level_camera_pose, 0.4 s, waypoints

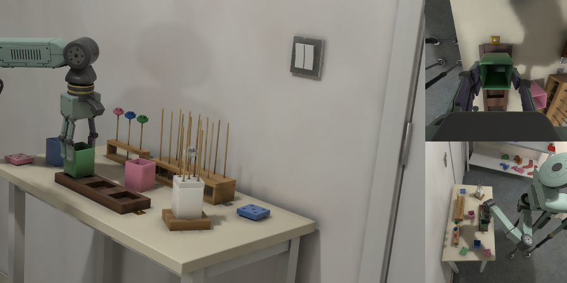R -295 431 1592, 0 100 10, 71 -7 70, 55. Base. Camera 520, 2 23 97, 100 -8 0
R426608648500600510571493570055 B500500500

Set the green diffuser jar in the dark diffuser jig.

R426609647500600510571493570046
